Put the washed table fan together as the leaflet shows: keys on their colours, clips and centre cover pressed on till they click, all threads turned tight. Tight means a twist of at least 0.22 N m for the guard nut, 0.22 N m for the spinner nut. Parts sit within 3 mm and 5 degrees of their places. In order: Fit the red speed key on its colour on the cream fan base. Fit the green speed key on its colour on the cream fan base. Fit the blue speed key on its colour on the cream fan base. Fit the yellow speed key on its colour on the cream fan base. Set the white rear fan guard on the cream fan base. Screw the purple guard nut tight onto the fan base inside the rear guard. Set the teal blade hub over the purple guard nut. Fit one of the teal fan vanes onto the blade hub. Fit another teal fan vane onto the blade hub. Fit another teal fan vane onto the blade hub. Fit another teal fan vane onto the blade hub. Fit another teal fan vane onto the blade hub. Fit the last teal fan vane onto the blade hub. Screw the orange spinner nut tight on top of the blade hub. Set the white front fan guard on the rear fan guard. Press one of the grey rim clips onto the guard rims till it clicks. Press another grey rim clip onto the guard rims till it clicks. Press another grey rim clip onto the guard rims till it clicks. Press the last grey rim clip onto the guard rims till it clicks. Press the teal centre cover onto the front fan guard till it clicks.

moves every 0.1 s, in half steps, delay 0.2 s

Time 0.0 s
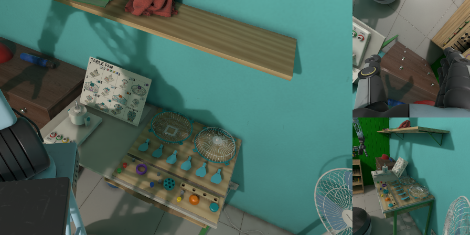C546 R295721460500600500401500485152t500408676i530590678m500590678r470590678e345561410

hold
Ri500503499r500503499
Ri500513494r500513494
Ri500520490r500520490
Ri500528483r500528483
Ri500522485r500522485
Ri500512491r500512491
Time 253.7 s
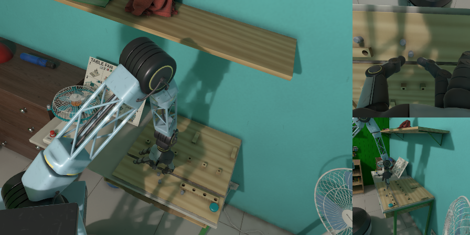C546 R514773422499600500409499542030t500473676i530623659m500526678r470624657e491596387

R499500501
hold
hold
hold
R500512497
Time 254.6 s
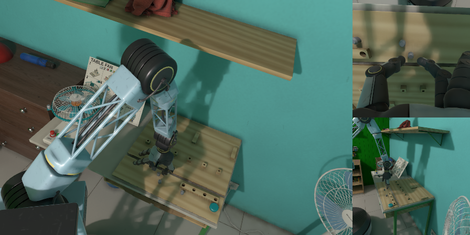C546 R514777422499600499409499542030t500473676i530623659m500526678r470624657e492599389

R500520500t500502500i500502498m500499500
R500512500t500505500m500495500
R500506500t500509500m500492500
R500502500t500505500m500490500
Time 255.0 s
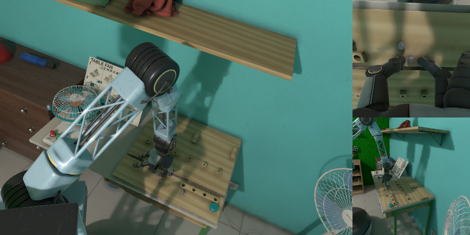C546 R514781422499600499409499542027t500474676i530622659m500524678r470624657e494602392

R500502500t500505500m500495500
Rt500505500m500495500
Rt500504499i500502498m500496498r500499501
Rt500507497i500498501m500490496r500494505
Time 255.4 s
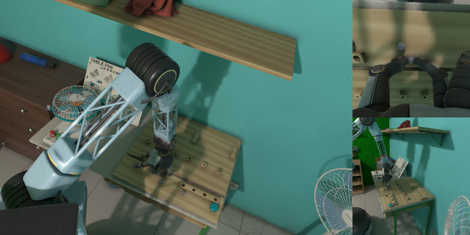C546 R514781422499600499409499543014t500480676i530622659m500518679r470624657e494603392

Rt500509496i500494505m500486494r500493506
Ri500492506r500492506
R497490503t500510496i500494505m500485494r500492506
R494472506t500509497i500496503r500492506
R485450516500504500500i500498501r500492505
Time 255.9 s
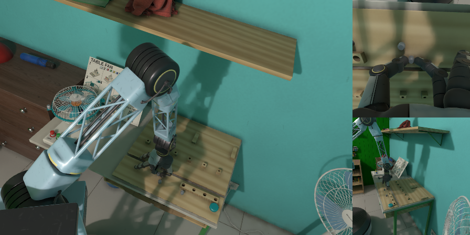C546 R514782422499600499409499542012t500481675i530612667m500517678r470617663e494602392

R468438530500508500500i500498501r500492505
R448434553500512500500r500492505
R430432572500516500500i500496502r500492505
R421430585500518500500i500495503r500492505
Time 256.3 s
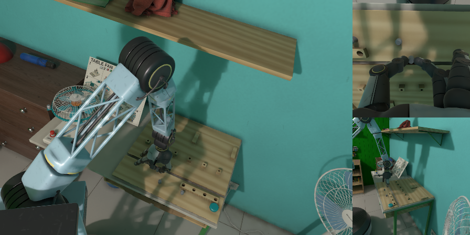C546 R509772426499600500411499546012t500481676i530608670m500517678r470607670e485594390

R415428590500518500500i500495503r500493504
R414428592501520501500i500495503
R412428590501522501500
R412428590500522503500
